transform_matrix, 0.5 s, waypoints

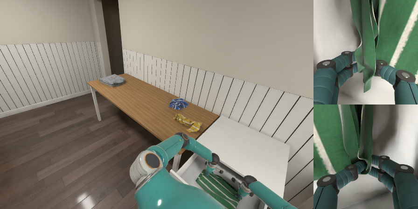R 568 -119 696, 26 -4 -97, 96 -10 26, 3, tips 0 -10 144, 12 11 146, -12 10 146. L 565 108 698, 26 2 -97, -96 -9 -26, 5, tips 0 11 144, 12 -11 146, -12 -11 146. Base. Camera -179 18 1666, 63 58 -52, 70 -72 5
right matrix: 0.108 0.961 0.255 0.568 0.994 -0.101 -0.038 -0.119 -0.011 0.258 -0.966 0.696; gripper: 0.003; thumb: 0.000 -0.010 0.144; index: 0.012 0.011 0.146; middle: -0.012 0.010 0.146
left matrix: 0.088 -0.961 0.260 0.565 -0.996 -0.087 0.015 0.108 0.008 -0.261 -0.965 0.698; gripper: 0.005; thumb: 0.000 0.011 0.144; index: 0.012 -0.011 0.146; middle: -0.012 -0.011 0.146
base: 0.000 0.000 0.000

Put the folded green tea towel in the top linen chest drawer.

right matrix: 0.097 0.945 0.312 0.573 0.995 -0.090 -0.038 -0.120 -0.008 0.314 -0.949 0.698; gripper: 0.020; thumb: 0.000 -0.021 0.145; index: 0.012 0.017 0.146; middle: -0.012 0.017 0.146
left matrix: 0.077 -0.945 0.317 0.569 -0.997 -0.075 0.019 0.109 0.005 -0.317 -0.948 0.699; gripper: 0.018; thumb: 0.000 0.019 0.146; index: 0.012 -0.018 0.147; middle: -0.012 -0.018 0.147
